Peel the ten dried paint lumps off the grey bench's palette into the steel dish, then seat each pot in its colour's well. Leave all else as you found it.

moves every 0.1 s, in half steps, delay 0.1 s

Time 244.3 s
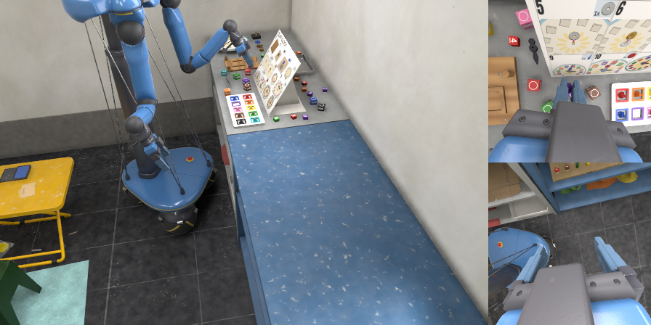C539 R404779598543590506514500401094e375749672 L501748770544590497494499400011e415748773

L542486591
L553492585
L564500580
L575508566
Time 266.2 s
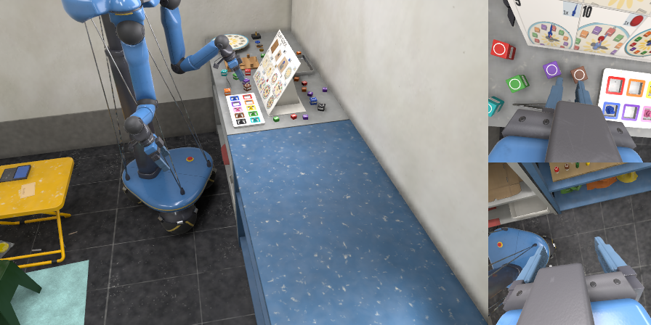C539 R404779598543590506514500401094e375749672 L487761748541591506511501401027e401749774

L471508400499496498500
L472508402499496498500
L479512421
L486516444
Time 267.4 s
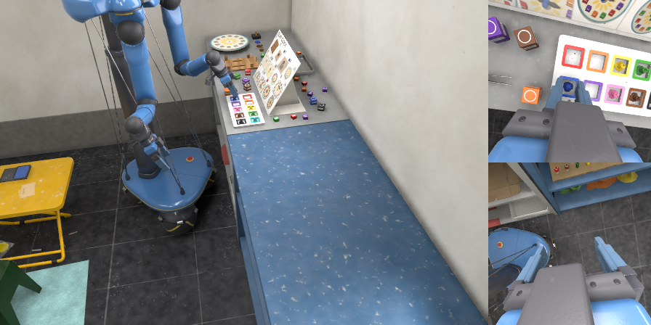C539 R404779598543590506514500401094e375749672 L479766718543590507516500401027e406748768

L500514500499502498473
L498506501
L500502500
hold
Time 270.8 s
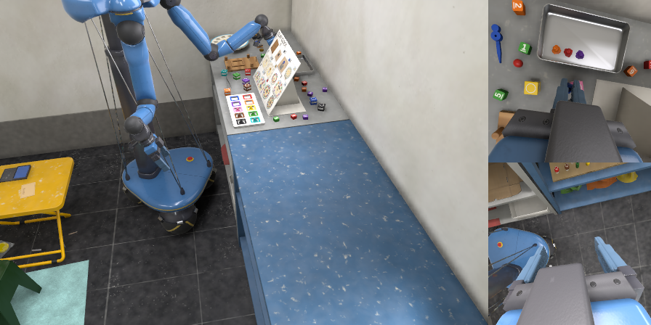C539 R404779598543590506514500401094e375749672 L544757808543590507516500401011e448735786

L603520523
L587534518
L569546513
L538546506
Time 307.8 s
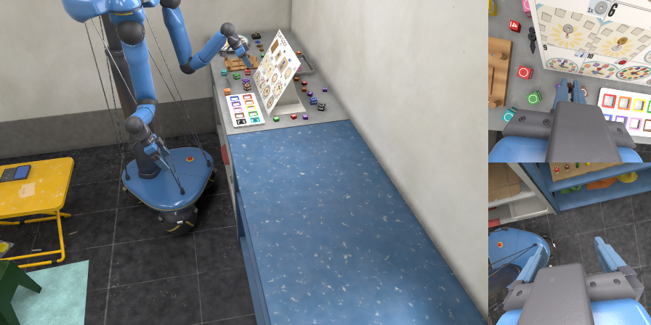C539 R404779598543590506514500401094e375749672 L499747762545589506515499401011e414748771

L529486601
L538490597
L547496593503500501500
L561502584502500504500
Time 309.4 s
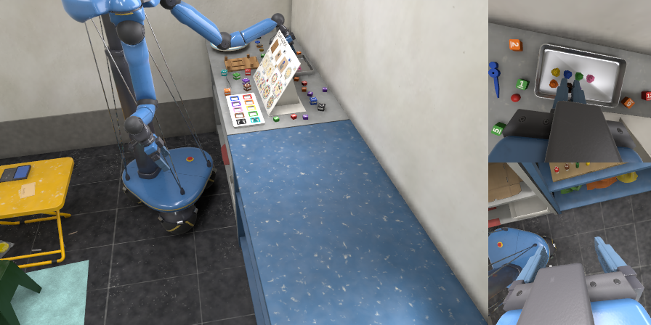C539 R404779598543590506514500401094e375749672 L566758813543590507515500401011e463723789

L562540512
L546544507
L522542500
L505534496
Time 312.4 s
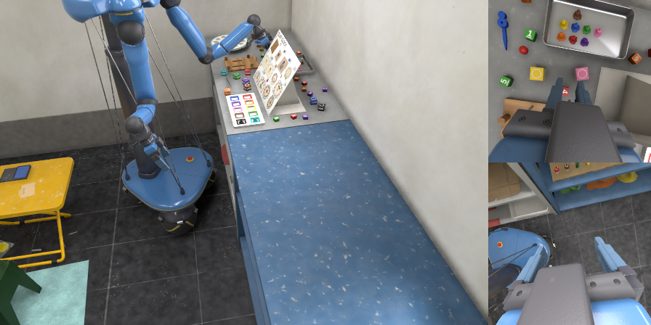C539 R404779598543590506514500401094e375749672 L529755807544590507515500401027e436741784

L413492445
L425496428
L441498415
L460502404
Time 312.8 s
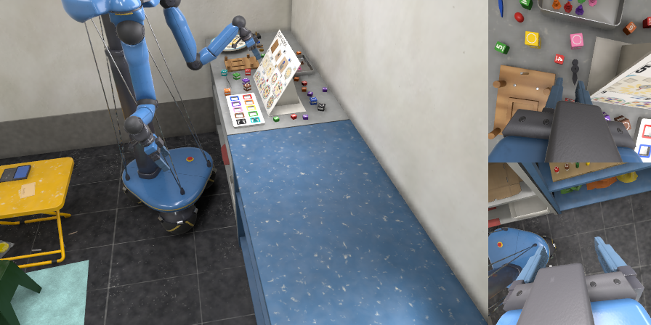C539 R404779598543590506514500401094e375749672 L509752795544590507515500401027e420747778

L475506399498500501500
L488508397
L497510394
L501510393
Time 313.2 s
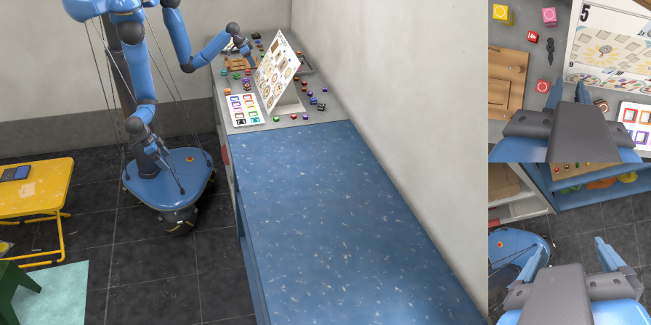C539 R404779598543590506514500401094e375749672 L503753773544590507516500401027e414748773

L502510394
L500510395
L500508395
L502508394
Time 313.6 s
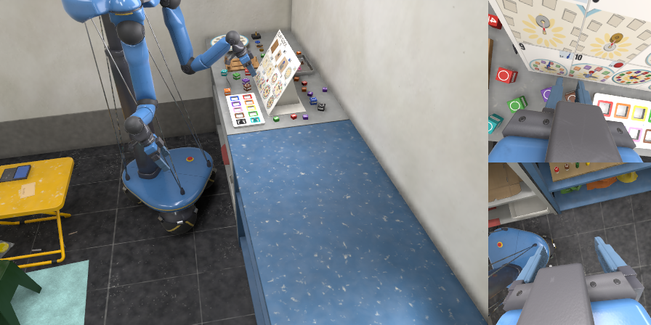C539 R404779598543590506514500401094e375749672 L503756749543590507516500401027e416747768

L502508394
L500510395
L500510395
L501508397
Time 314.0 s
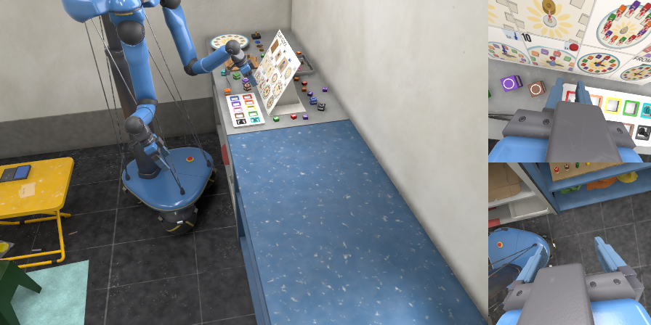C539 R404779598543590506514500401094e375749672 L504758726543590507516500401027e421745760

L501508397
L500508395
L500508395
L500508395
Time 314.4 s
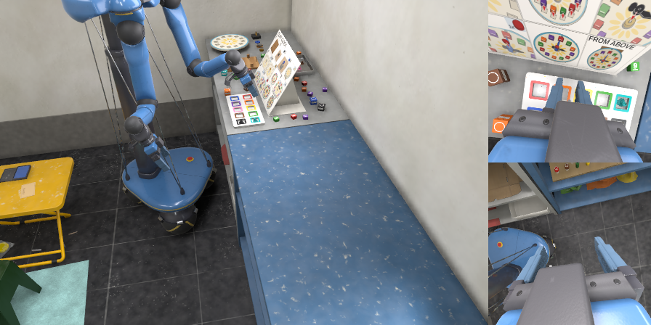C539 R404779598543590506514500401094e375749672 L504760702543590507516500401027e427741748

L501508397
L501508397
L500508400
L501514420
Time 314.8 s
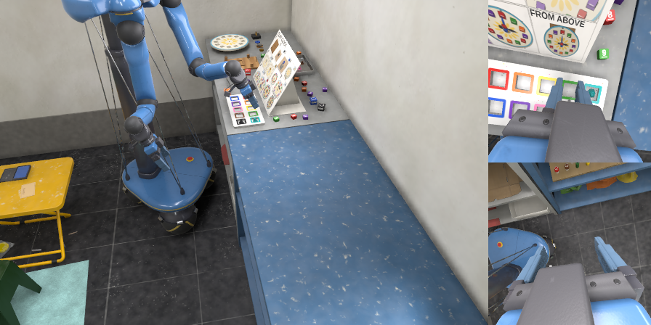C539 R404779598543590506514500401094e375749672 L504762679543590507516501401027e432734734

L500518445
L500512473
hold
hold
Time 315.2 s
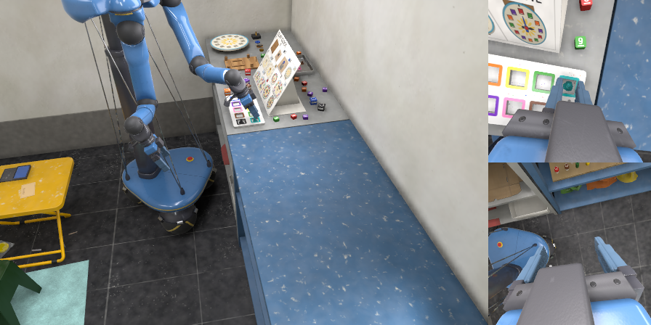C539 R404779598543590506514500401094e375749672 L504765666543590507516500401027e434728726

hold
hold
L502512499
L502524499
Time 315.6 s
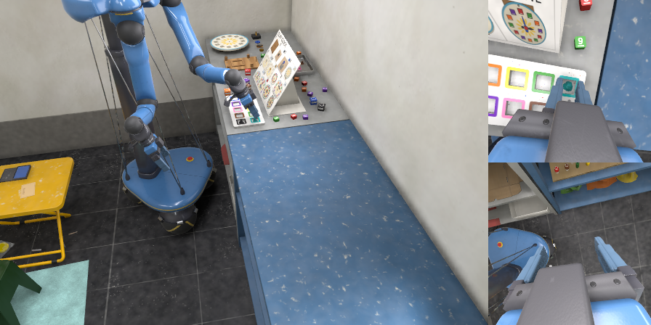C539 R404779598543590506514500401094e375749672 L504765666543590507516500401027e434728726

L501522502
L501512502500500500473
L500506500
hold
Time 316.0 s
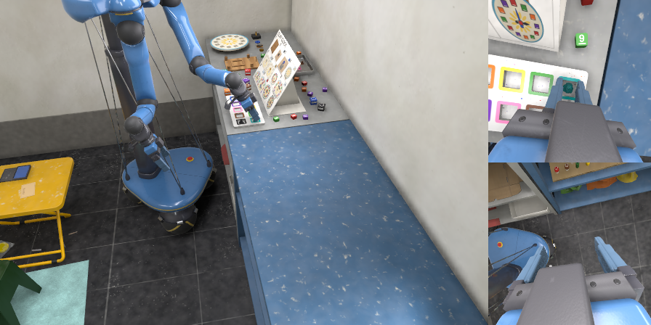C539 R404779598543590506514500401094e375749672 L505769666543590507516500401027e434728727

hold
L498500501
hold
hold
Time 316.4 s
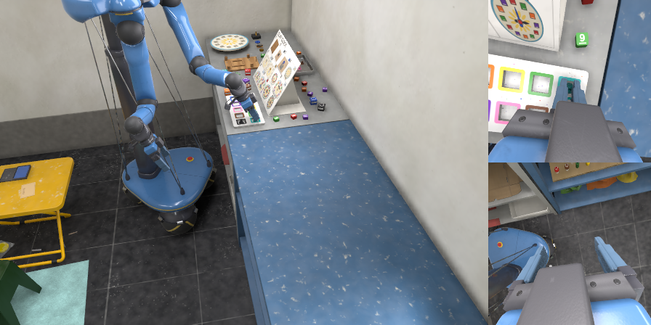C539 R404779598543590506514500401094e375749672 L505770666543590507516500401011e434728727

hold
L500500500
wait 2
L500482500
L501464506
L499456534
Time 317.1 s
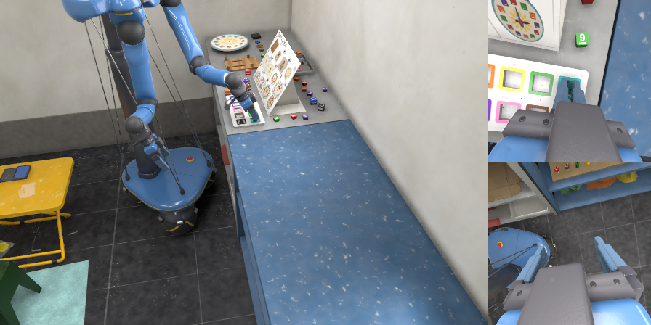C539 R404779598543590506514500401094e375749672 L505768666543590507516500401011e434728726

L495458567
L494470592
L495484603
L495490607
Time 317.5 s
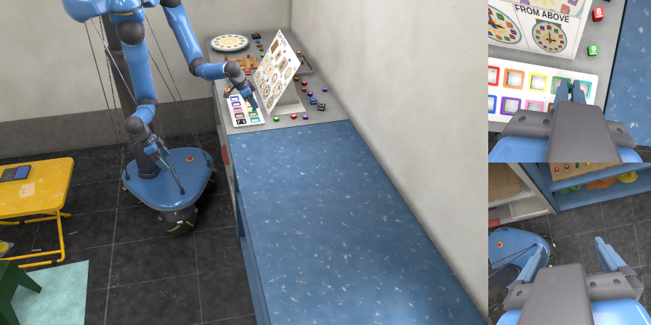C539 R404779598543590506514500401094e375749672 L504760678543590506515499401011e432734734

L495490607
L495490607
L492490606
L492490606
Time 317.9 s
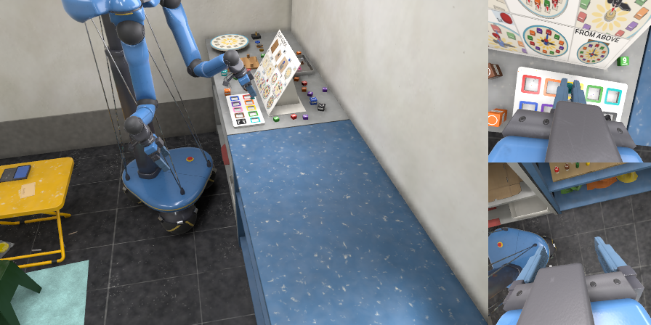C539 R404779598543590506514500401094e375749672 L502757702543590506515499401011e427741748

L495490607
L495490607
L494492605
L494490605
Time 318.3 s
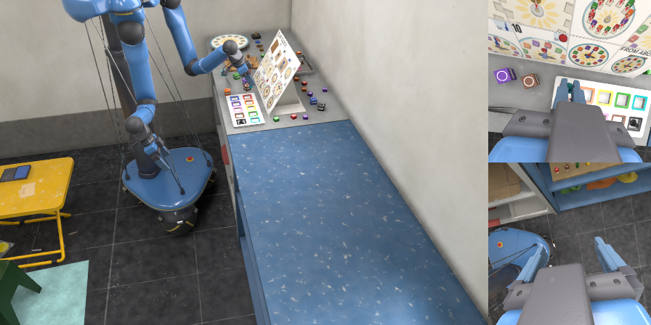C539 R404779598543590506514500401094e375749672 L500755725543590506515499401011e420746760

L494490605
L494490605
L494490605
L496490606
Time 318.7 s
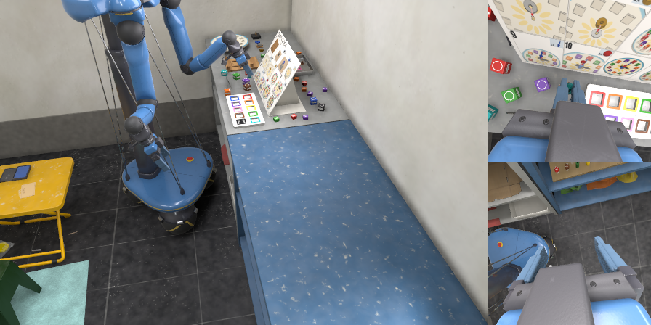C539 R404779598543590506514500401094e375749672 L499753749543590506515499401011e414748769

L502490604
L512492603
L525496601
L540500596
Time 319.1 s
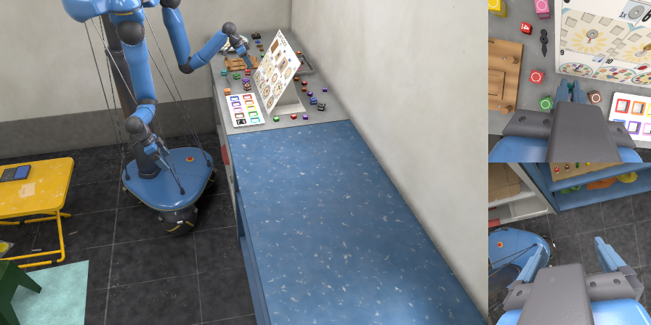C539 R404779598543590506514500401094e375749672 L499751772543590506515499401011e412748773

L555502589
L570506579
L580508568
L587510555
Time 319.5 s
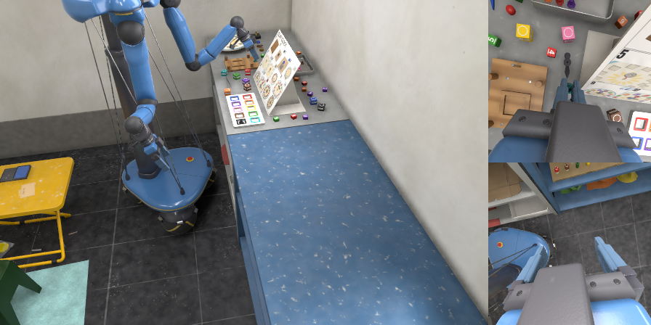C539 R404779598543590506514500401094e375749672 L511751792543590506515499401011e422746778

L594512547
L596512542
L597512539
L598514537
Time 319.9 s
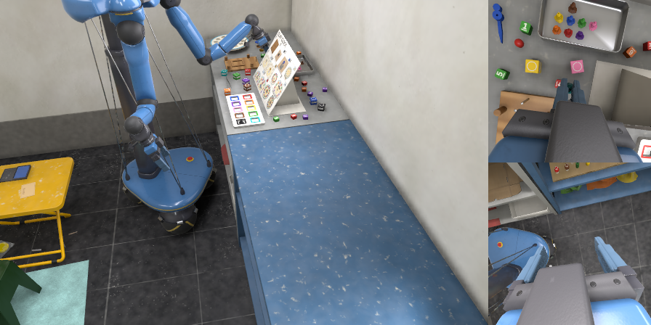C539 R404779598543590506514500401094e375749672 L531754804543590506515500401011e438740783

L598514537
L598514537
L599512539
L594512537
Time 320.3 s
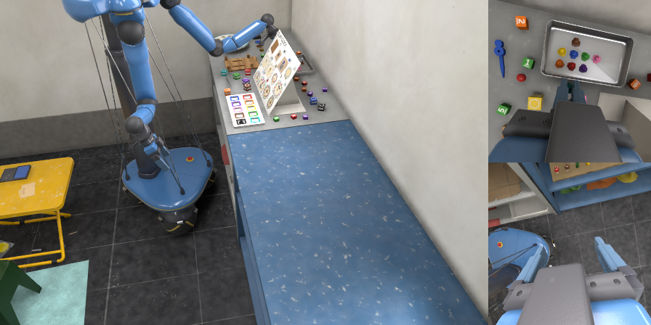C539 R404779598543590506514500401094e375749672 L552758813543590506515500401011e454730789

L590512534
L576520528
L559532520
L544540512
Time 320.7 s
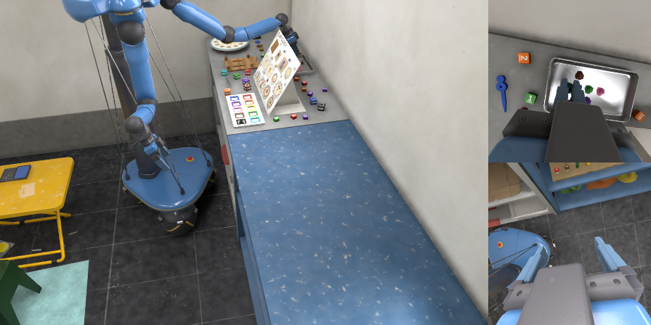C539 R404779598543590506514500401094e375749672 L571762822543590506516500401011e470714795

L524538504
L507532496
L500518496
L500504496
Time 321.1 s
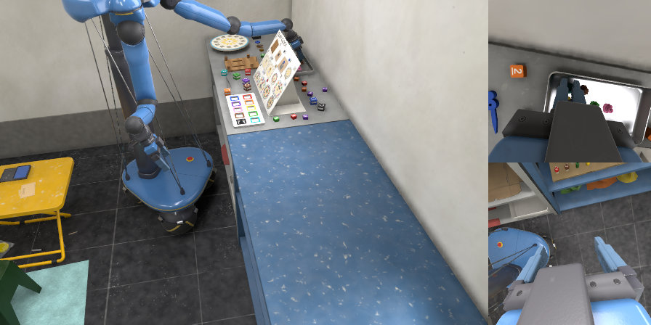C539 R404779598543590506514500401094e375749672 L577770824543590507516500401011e476705797

hold
hold
L499502498500500500512
hold
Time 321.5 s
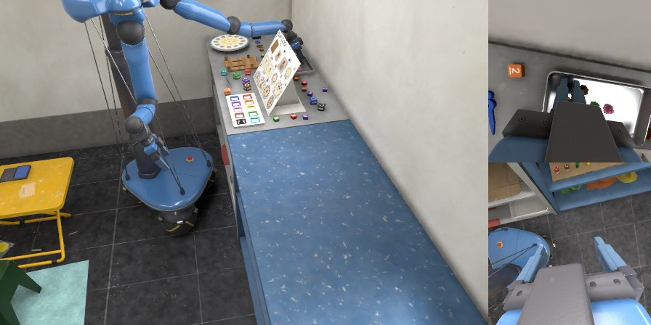C539 R404779598543590506514500401094e375749672 L577770824543590507516500401011e476705797

hold
hold
hold
hold
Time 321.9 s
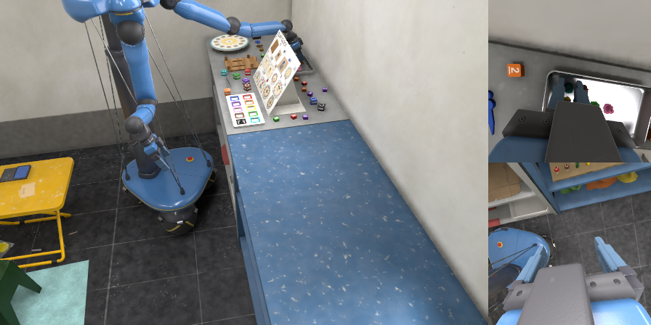C539 R404779598543590506514500401094e375749672 L577771824543590507516500401023e476705796

L500490500
L497470499
L487456495500500500504
L464460486
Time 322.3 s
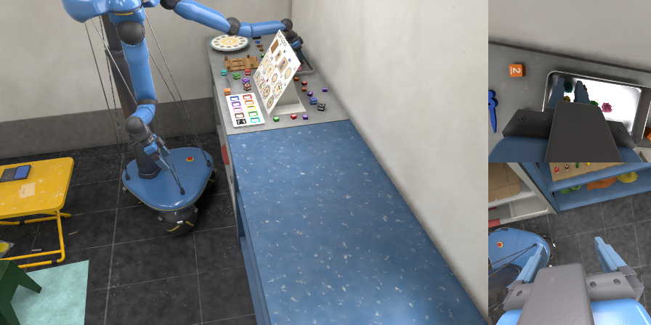C539 R404779598543590506514500401094e375749672 L577768824543590507516500401023e475706796

L446470480
L433476477499500498500
L419474471501500497500
L407474465
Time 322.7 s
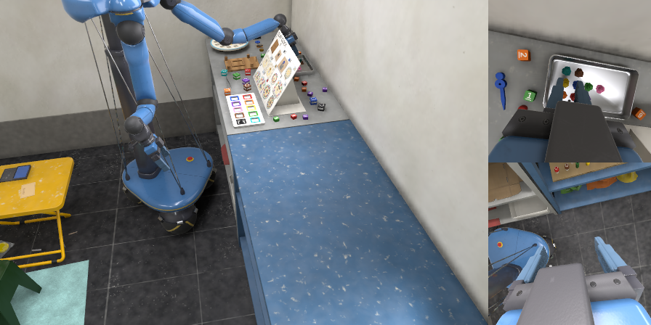C539 R404779598543590506514500401094e375749672 L566760820544589507516500401027e464721793

L402474463
L400474464499500498500
L403474465
L403476465500500500500
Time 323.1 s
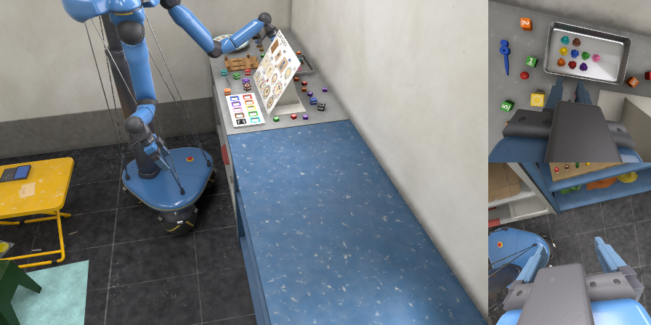C539 R404779598543590506514500401094e375749672 L544754812546589507516500401027e448735787

L404476462500500500500
L405478455499500498500
L411480445
L417484436500500500500
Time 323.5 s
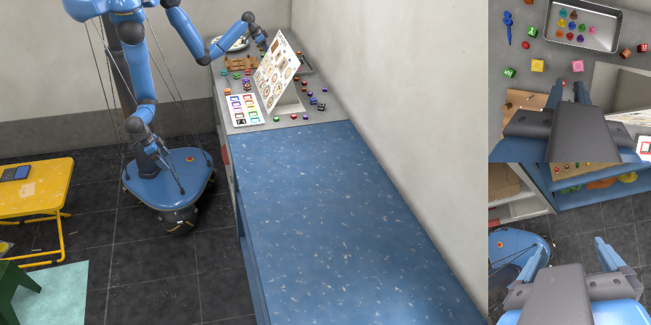C539 R404779598543590506514500401094e375749672 L523748803547588507516500401027e432743782

L426490427502500499500
L437496417
L450502406499500498500
L462506400
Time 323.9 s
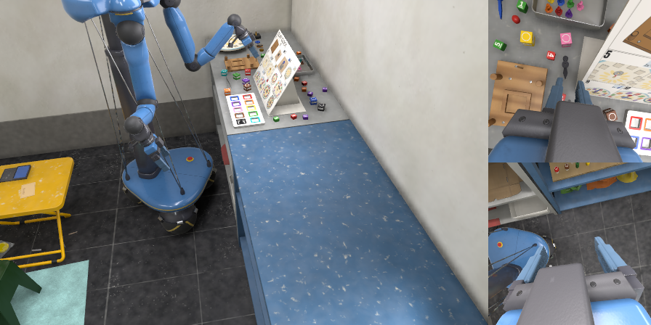C539 R404779598543590506514500401094e375749672 L507746786548587508516501401027e419747775

L474510397499500498500
L481514393
L486516393
L487516395499500498500
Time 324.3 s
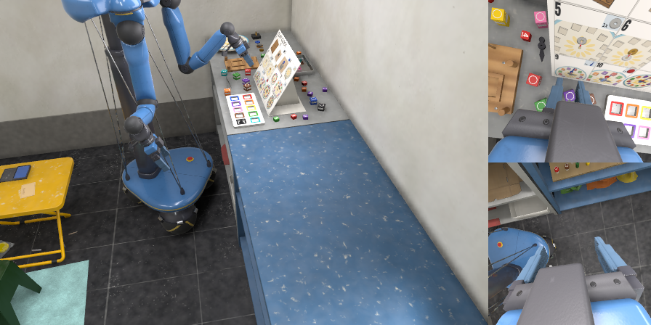C539 R404779598543590506514500401094e375749672 L500748764550586508516500401027e411748772

L488516394
L488516393499502498500
L486514393499502498500
L487516395499500498500
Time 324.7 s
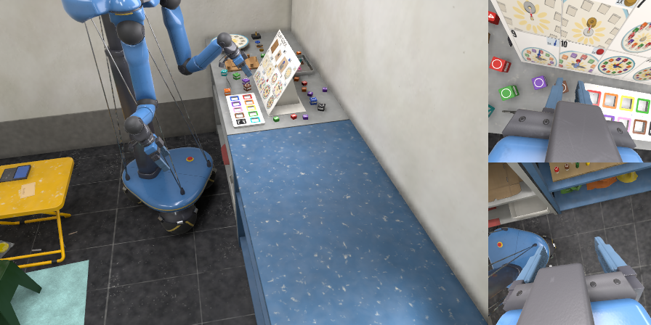C539 R404779598543590506514500401094e375749672 L497751740551586509516500401027e412748768

L488516394499500498500
L488514394499502498500
L487514395499502498500
L487514395499500498500
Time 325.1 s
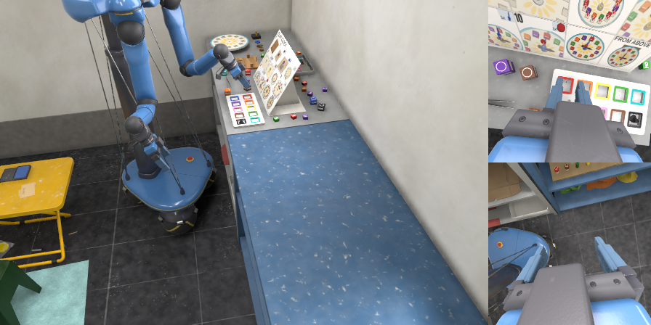C539 R404779598543590506514500401094e375749672 L494755716552585509516500401027e416746759

L487514395499500498500
L487514395499502498500
L487514395499502498500
L487514395499500498500
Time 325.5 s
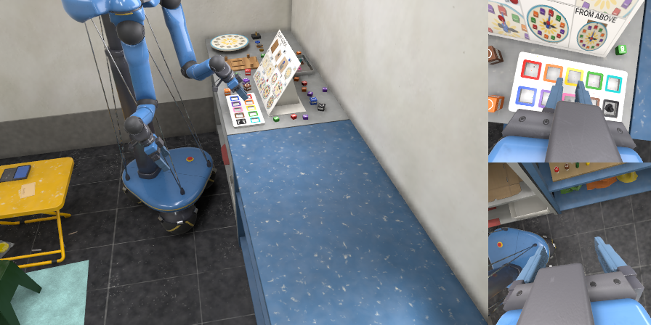C539 R404779598543590506514500401094e375749672 L491758693554584509516500401027e419743747

L487514395499500498500
L488516401
L490520425499502498500
L494520452
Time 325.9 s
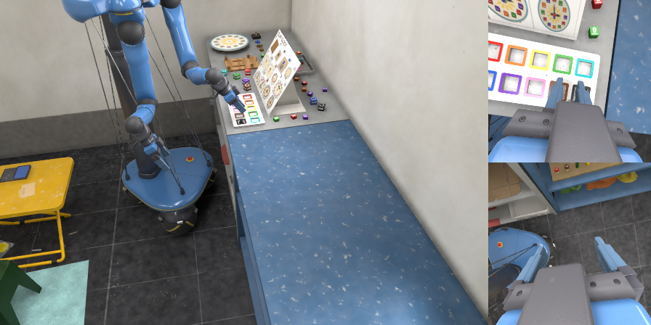C539 R404779598543590506514500401094e375749672 L489762670555583509516500401027e422736732

L498512477
hold
hold
hold
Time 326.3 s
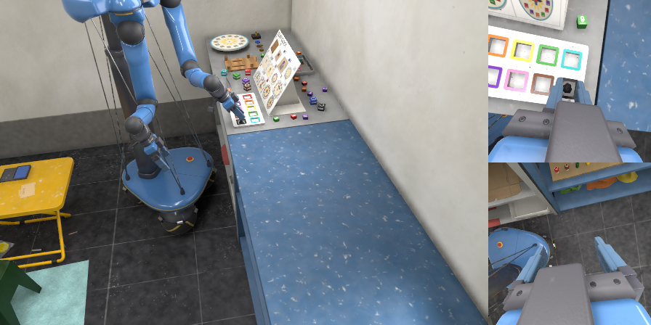C539 R404779598543590506514500401094e375749672 L488765663555583509516500401027e422734728

hold
L500512500
L500524500
L500522500
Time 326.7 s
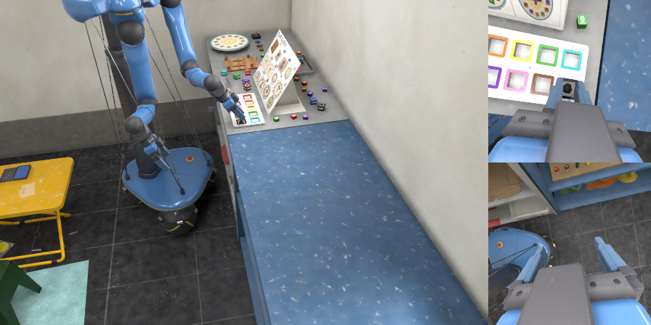C539 R404779598543590506514500401094e375749672 L488766663555583509516500401027e422734729

L501514502500500500473
L500508500
hold
L500500500
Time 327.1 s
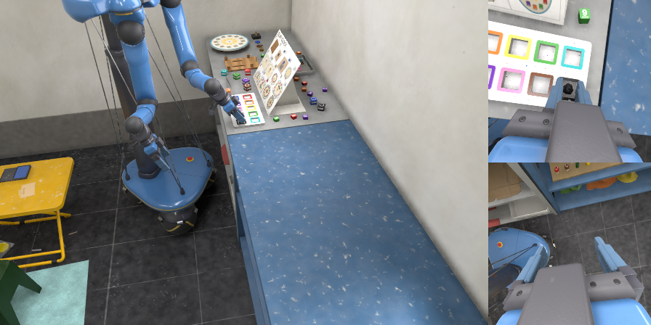C539 R404779598543590506514500401094e375749672 L488769663555583509516500401027e422734729

hold
hold
hold
hold
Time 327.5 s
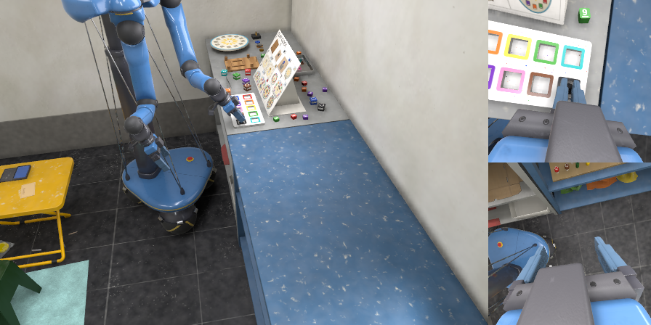C539 R404779598543590506514500401094e375749672 L488769663555583509516500401011e422734729

hold
L500480500
L502462508
L505454538
L510458571
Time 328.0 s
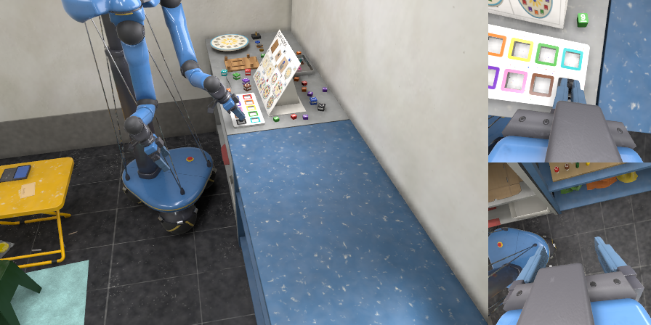C539 R404779598543590506514500401094e375749672 L488765663555583508515500401011e422734729

L514468593
L517480603
L519486607
L519486607
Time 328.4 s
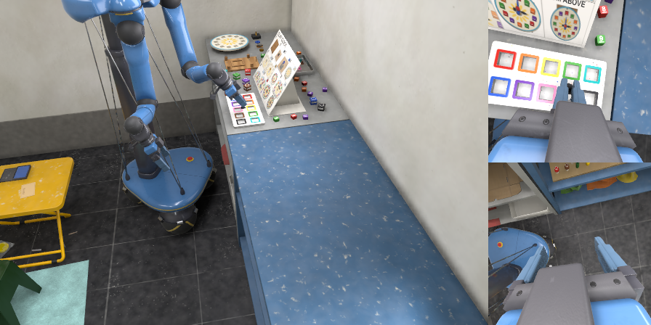C539 R404779598543590506514500401094e375749672 L491758682555583508515499401011e421740741

L517486607
L517486607
L517486607
L519486607
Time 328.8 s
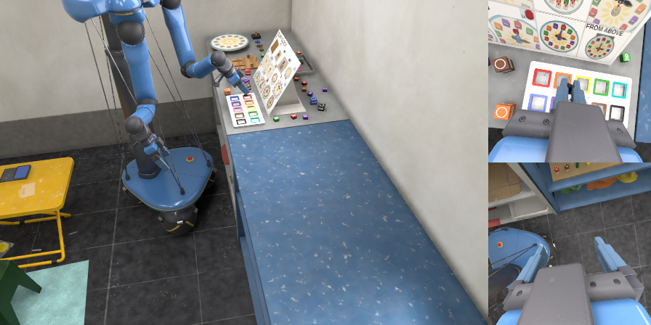C539 R404779598543590506514500401094e375749672 L495755706555583508515499401011e417745755

L518486605
L518486605
L516486606
L517486607
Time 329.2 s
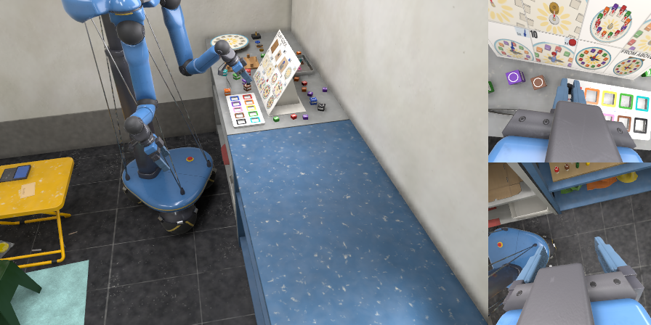C539 R404779598543590506514500401094e375749672 L498752730555583508515499401011e413747765

L518486605
L518484605
L517484607
L516486606
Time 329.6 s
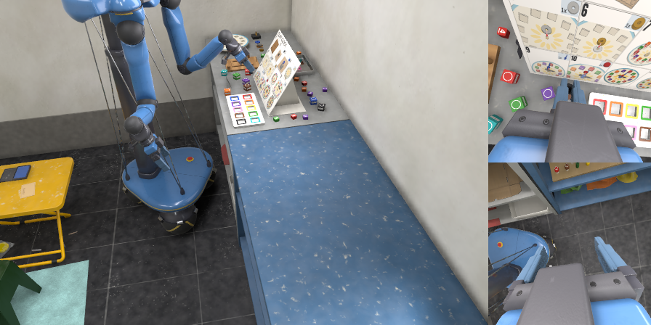C539 R404779598543590506514500401094e375749672 L502748754555583508515499401011e410748771

L518486605
L519484607
L520486606
L528490602
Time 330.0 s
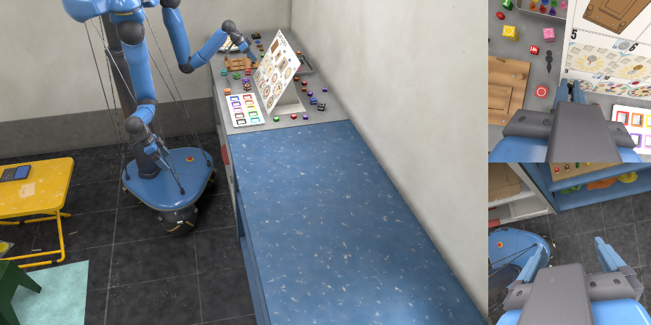C539 R404779598543590506514500401094e375749672 L506745778556583508515499401011e412748774

L541494598
L554498592
L570506575
L586512558
